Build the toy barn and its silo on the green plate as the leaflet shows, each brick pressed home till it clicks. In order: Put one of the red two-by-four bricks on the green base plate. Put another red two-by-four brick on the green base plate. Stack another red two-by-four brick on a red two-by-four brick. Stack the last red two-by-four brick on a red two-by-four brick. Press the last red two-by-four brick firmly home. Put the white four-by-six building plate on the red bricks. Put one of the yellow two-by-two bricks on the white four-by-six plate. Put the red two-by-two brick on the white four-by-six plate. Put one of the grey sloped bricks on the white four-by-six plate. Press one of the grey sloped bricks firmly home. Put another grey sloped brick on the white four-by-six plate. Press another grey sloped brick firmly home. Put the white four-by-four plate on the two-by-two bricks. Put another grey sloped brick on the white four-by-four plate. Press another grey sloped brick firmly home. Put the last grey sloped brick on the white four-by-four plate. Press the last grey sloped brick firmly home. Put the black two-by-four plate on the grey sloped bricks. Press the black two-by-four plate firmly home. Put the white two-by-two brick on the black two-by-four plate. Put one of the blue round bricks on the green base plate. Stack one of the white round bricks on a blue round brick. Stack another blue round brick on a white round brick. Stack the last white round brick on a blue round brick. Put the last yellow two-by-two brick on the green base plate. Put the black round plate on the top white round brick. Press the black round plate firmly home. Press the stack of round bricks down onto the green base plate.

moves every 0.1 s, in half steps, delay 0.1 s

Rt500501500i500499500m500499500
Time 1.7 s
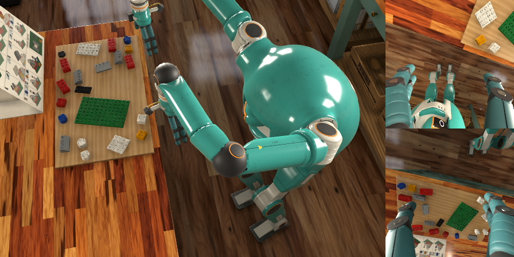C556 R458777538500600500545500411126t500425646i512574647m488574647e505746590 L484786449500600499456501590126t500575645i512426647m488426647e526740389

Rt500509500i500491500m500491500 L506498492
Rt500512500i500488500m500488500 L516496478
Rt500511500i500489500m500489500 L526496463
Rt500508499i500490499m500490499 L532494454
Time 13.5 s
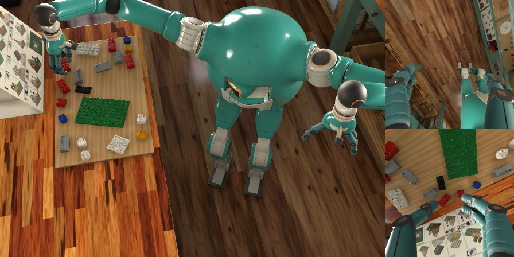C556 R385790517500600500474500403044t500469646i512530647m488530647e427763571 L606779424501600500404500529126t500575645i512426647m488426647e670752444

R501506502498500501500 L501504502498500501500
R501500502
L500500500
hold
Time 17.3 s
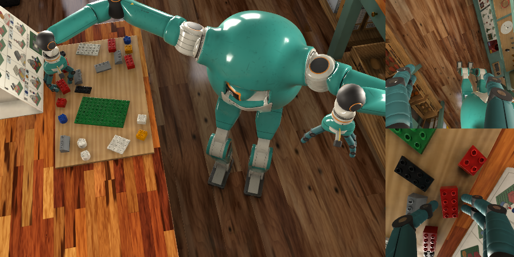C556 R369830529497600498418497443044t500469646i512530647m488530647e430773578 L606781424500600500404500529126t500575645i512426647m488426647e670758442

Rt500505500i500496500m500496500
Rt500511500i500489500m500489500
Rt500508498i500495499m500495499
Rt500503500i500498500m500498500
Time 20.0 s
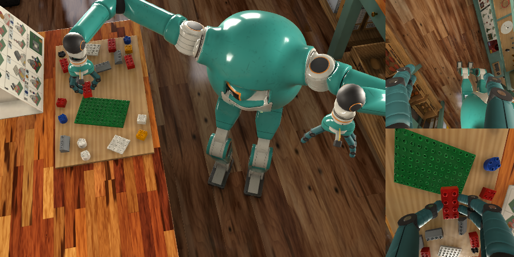C556 R400815512496600500403496477025t500480645i512522646m488522646e432769580 L606781424500600500404500529126t500575645i512426647m488426647e670758442

R605510440499536498500e485480467
R592514446499532498500e484480463
R571520459499526498500
R548526472499518498500
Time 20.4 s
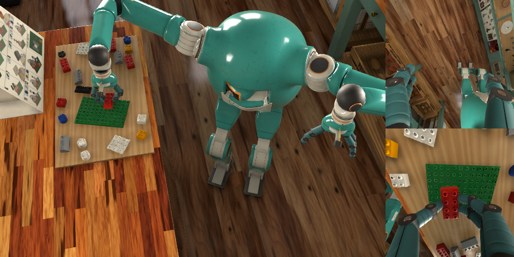C556 R422817500496600501400496503025t500480645i512522646m488522646e429766574 L606781424500600500404500529126t500575645i512426647m488426647e669758442

R525528486499510498500
R507522496
R500514500
R500506500
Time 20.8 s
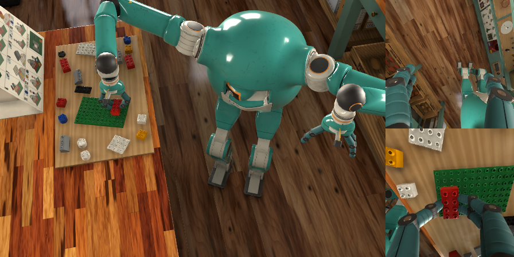C556 R429822496497600501401497512025t500480645i512522646m488522646e427765571 L606781424500600500404500529126t500575645i512426647m488426647e670758442

hold
hold
R500502500
hold
R500500500
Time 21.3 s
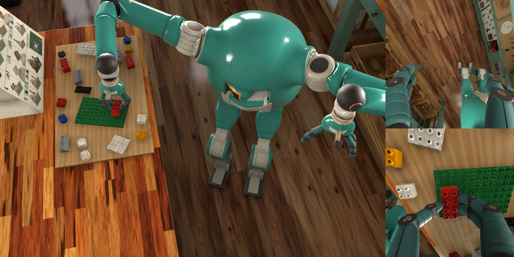C556 R429823496497600501401497512025t500480645i512522646m488522646e427765571 L606781424500600500404500529126t500575645i512426647m488426647e670758442

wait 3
R500508500501500502500
R502516499499498504500
R502518499
R500516500
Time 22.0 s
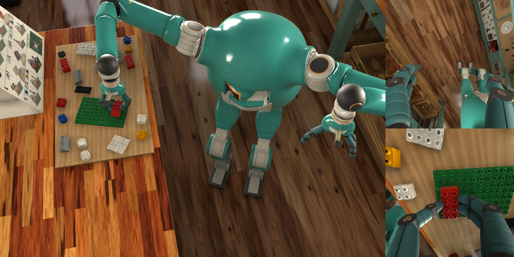C556 R429825496496600500401496512025t500480645i512522646m488522646e427765571 L606781424500600500404500529126t500575645i512426647m488426647e670758442

R500514500
R500512500
R500510500
R500506500
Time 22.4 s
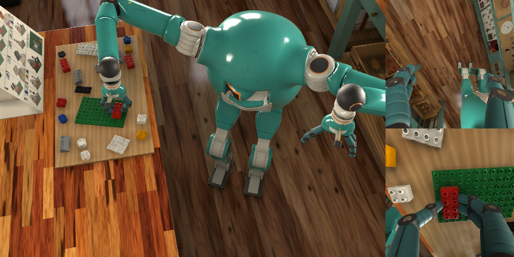C556 R429828496495600500401495511025t500480645i512522646m488522646e427765571 L606781424500600500404500529126t500575645i512426647m488426647e670758442

hold
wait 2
R500510500t500525489
R500516500
R500520500502500506500
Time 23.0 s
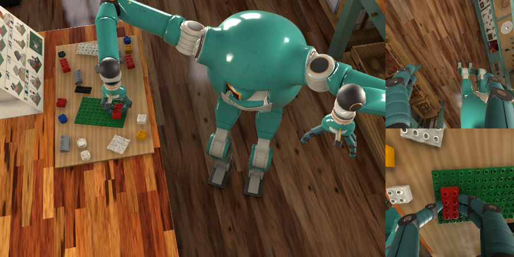C556 R429828496495600500401495511025t500480645i512522646m488522646e427765571 L606781424500600500404500529126t500575645i512426647m488426647e670758442

R502526499502500508500
R498524501501500496500t500526487
R496520501498500482500
R496514501499500490500
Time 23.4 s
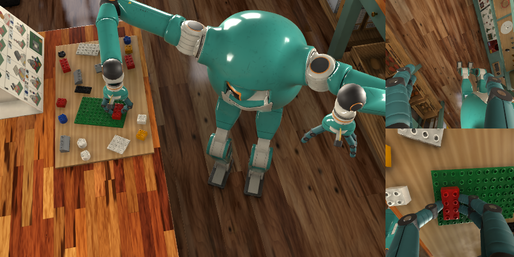C556 R429829496492600500401492511025t500480644i512523646m488522646e427765570 L606781424500600500404500529126t500575645i512426647m488426647e670758442

R500510500501500502500
R500506500502500506500
R500504500
R500504500
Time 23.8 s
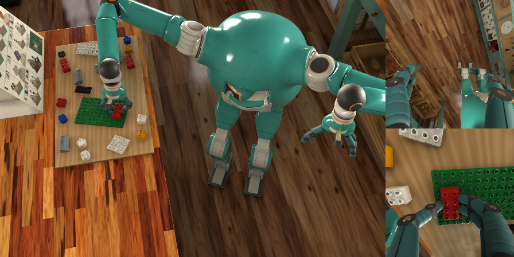C556 R429829496495600500401495512025t500480644i512522646m488522645e427766571 L606781424500600500404500529126t500575645i512426647m488426647e670758442

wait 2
Rt500514495i500489497m500489497
Rt500499500i500499500m500499500
Rt500498500i500501500m500501500
R500504500t500498500i500502500m500502500
Rt500498500i500503500m500503500
hold
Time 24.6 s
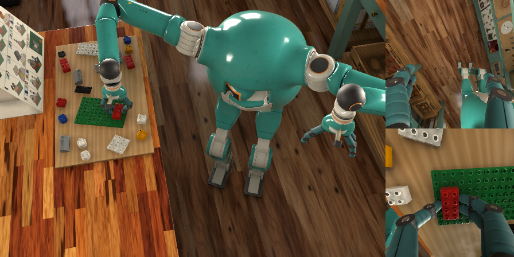C556 R429829496495600500401495512029t500477644i512524646m488524646e427766571 L606781424500600500404500529126t500575645i512426647m488426647e670758442

Rt500498500
Ri500500499m500499500
Rt500498500i500499500m500499500
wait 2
R500486500t500498501
R500472500e502492499
R497464503t500498501i500501500m500501500
